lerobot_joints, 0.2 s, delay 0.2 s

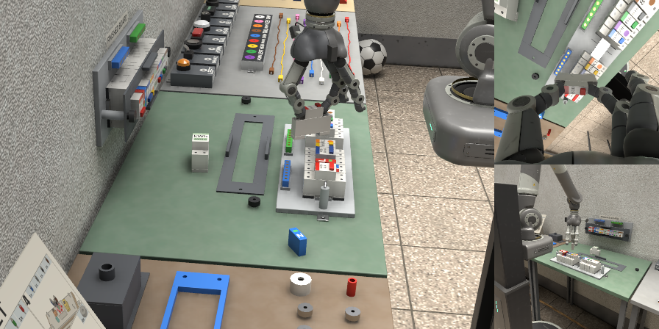R joints 19 3 13 138 -13 46 131, 397 -42 185, 0 0 -100, -86 -52 0, 37, tips 0 -32 175, 30 95 176, 0 28 177, -30 99 175. Torso joints 821. Camera 417 1530 837, 7 -89 -45, -100 -9 4
{"j1.pos": 19.4, "j2.pos": 3.1, "j3.pos": 12.5, "j4.pos": 137.7, "j5.pos": -12.9, "j6.pos": 45.6, "j7.pos": 131.1, "grip.pos": 24, "thumb_x.pos": 0.0, "thumb_y.pos": -32.1, "thumb_z.pos": 174.8, "index_x.pos": 30.3, "index_y.pos": 95.1, "index_z.pos": 176.5, "middle_x.pos": 0.0, "middle_y.pos": 27.9, "middle_z.pos": 176.7, "ring_x.pos": -30.3, "ring_y.pos": 99.0, "ring_z.pos": 174.9, "t1.pos": 821.4}

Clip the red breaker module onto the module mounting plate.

{"j1.pos": 25.8, "j2.pos": 5.1, "j3.pos": 4.2, "j4.pos": 139.3, "j5.pos": -12.4, "j6.pos": 42.1, "j7.pos": 145.5, "grip.pos": 14, "thumb_x.pos": 0.0, "thumb_y.pos": -0.2, "thumb_z.pos": 162.3, "index_x.pos": 30.3, "index_y.pos": 95.5, "index_z.pos": 176.2, "middle_x.pos": 0.0, "middle_y.pos": -18.2, "middle_z.pos": 153.7, "ring_x.pos": -30.3, "ring_y.pos": 98.7, "ring_z.pos": 175.1, "t1.pos": 821.3}
